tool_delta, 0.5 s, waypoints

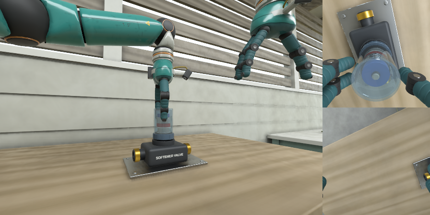R 253 -93 285, 0 100 0, -100 0 -4, 126, tips 0 -75 146, 12 74 147, -12 74 147. L 4 2 356, 0 100 -1, 7 -1 -100, 55, tips 0 37 145, 12 -36 146, -12 -35 146. Base. Camera 981, 0 -5 100, 100 0 0

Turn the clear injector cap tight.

R500500500i500500500m500500500 L500500500500500373501t500501500i500500500m500500500 B500500500
